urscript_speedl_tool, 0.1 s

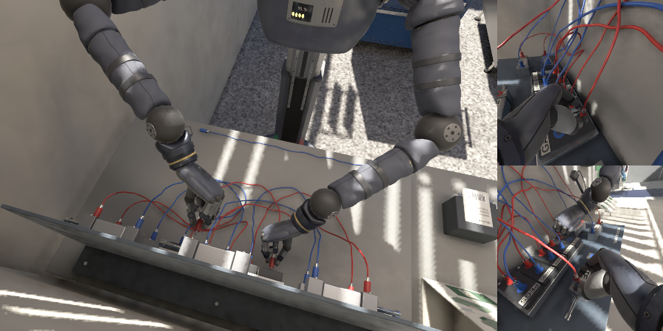R -116 594 185, -26 67 -70, 97 15 -22, 1, tips 15 36 124, 16 60 126, 7 45 62, -10 43 56, -22 42 51. L 55 787 140, -13 67 -73, 94 -15 -31, 1, tips 16 -36 124, 16 -59 126, 7 -46 62, -10 -43 56, -22 -42 51. Base. Camera 848, -1 88 48, 100 1 0

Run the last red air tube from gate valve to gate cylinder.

speedl(in_tool([0.000, 0.000, 0.000, 0.00, 0.00, 0.00]), a=5) # right
rq_move(254) # right
set_thumb([0.000, 0.000, 0.000]) # right
set_index([0.000, 0.000, 0.000]) # right
set_middle([0.000, 0.000, 0.000]) # right
set_ring([0.000, 0.000, 0.000]) # right
set_little([0.000, 0.000, 0.000]) # right
speedl(in_tool([0.000, 0.000, 0.000, 0.00, 0.00, 0.00]), a=5) # left
rq_move(254) # left
set_thumb([0.000, 0.040, 0.020]) # left
set_index([0.000, -0.040, 0.020]) # left
set_middle([0.000, 0.000, 0.000]) # left
set_ring([0.000, 0.000, 0.000]) # left
set_little([0.000, 0.000, 0.000]) # left
set_base([0.000, 0.000, 0.00])
